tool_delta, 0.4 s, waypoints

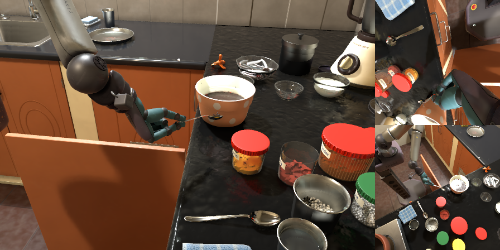R -13 387 607, 86 19 47, -9 97 -22, 0, tips 15 38 124, 17 50 125, 6 45 63, -10 43 56, -22 42 51. Camera 494, 1 54 84, 100 -1 0

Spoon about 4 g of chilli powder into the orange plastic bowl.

R504585499511507519500t503514495i501492497m500500500r500500500l501499500
